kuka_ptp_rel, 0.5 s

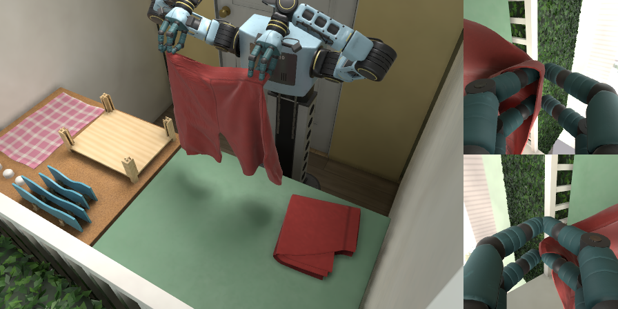R joints 138 62 -79 120 -91 95 57, 438 -227 614, 82 0 -57, -57 0 -82, 0, tips 19 -3 131, 19 6 132, -19 8 130, -19 -7 129. L joints 135 39 -76 113 -95 99 73, 439 105 614, 82 -1 -58, 58 0 82, 0, tips 19 8 129, 19 -6 129, -19 -7 129, -19 7 129. Torso joints 746. Base. Camera 1243 538 1282, -56 -38 -74, -51 86 -6

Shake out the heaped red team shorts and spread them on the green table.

; hold
